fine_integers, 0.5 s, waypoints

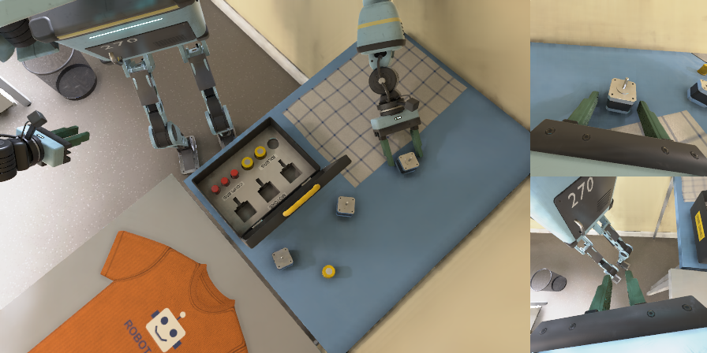R 332 -189 985, -49 49 -72, 70 71 1, 25. L 558 586 821, 89 4 -45, 4 -100 0, 68. Base. Camera 859 197 1829, -33 2 -94, 26 96 -7
33175,-18896,98493,-9141,-22301,-3763,2458,55809,58614,82069,-26522,-525,-16361,6845,0,0,0

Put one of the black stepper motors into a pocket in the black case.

33144,-18940,98446,-9212,-22303,-3771,2458,55797,58577,81716,-26453,-751,-16307,2845,39,72,12
